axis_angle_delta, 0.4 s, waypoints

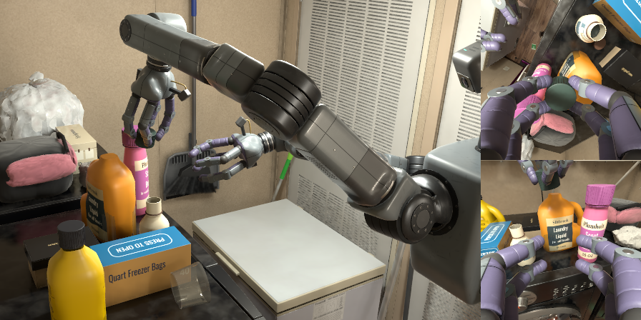R 612 399 1479, 21 94 -26, 98 -21 0, 48, tips 22 -34 176, 22 34 176, -22 34 176, -22 -34 176. L 616 547 1588, 21 12 -97, -53 84 -1, 24, tips 22 21 175, 22 -22 175, -22 -22 175, -22 22 175. Camera -562 994 2014, 79 -49 -37, -51 -86 3

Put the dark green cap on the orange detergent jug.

right position: 0.2 0.0 -0.2; rotation: -0.94 -0.14 0.31 0.4; gripper: 4.9; thumb: 0.0 0.0 0.0; index: 0.0 0.0 0.0; middle: 0.0 0.0 0.0; ring: 0.0 0.0 0.0
left position: 2.2 5.6 4.0; rotation: 0.12 0.13 -0.98 28.1; gripper: 0.8; thumb: 0.0 -0.6 -0.2; index: 0.0 0.8 -0.2; middle: 0.0 0.7 -0.2; ring: 0.0 -0.7 -0.2
